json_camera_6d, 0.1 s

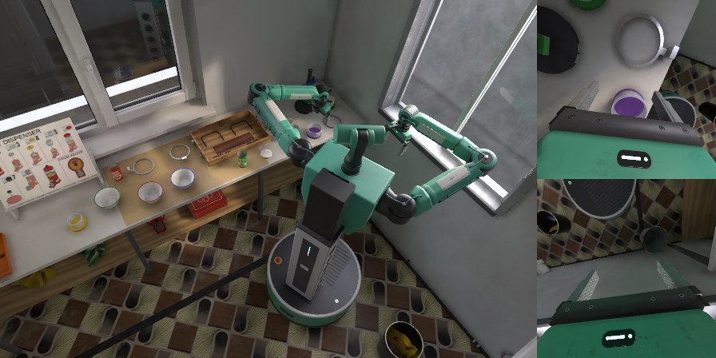R 629 -170 1868, -8 62 78, -49 -71 51, 110. L 311 -369 2191, 12 49 86, 63 63 -45, 99. Base. Camera 1618, 3 -60 -80
{"right": {"position": [0.629, -0.170, 1.868], "rotation": [-0.868, 0.339, -0.364, -0.490, -0.706, 0.511], "gripper": 0.110}, "left": {"position": [0.311, -0.369, 2.191], "rotation": [0.764, -0.602, 0.230, 0.633, 0.632, -0.447], "gripper": 0.099}, "base": [0.000, 0.000, 0.000]}

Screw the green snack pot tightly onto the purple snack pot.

{"right": {"position": [0.580, -0.193, 1.899], "rotation": [-0.954, 0.108, -0.279, -0.257, -0.777, 0.575], "gripper": 0.110}, "left": {"position": [0.339, -0.411, 2.222], "rotation": [0.582, -0.721, 0.377, 0.811, 0.484, -0.327], "gripper": 0.096}, "base": [0.000, 0.000, 0.000]}
